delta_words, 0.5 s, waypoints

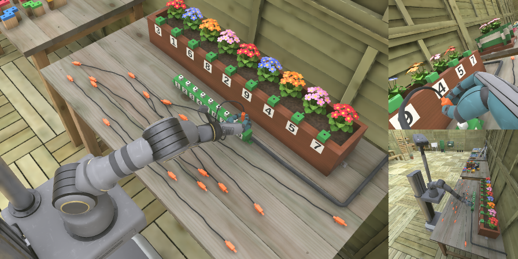R 168 925 764, 46 29 84, 88 -6 -46, 9, tips 13 29 104, 17 49 106, 3 51 105. Base. Camera 1035, 0 79 61, 100 0 0

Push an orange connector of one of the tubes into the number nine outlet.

R right 5 down 2 away 1 tipaway 3 close 9t502511497i500491497m500497499 B500500500
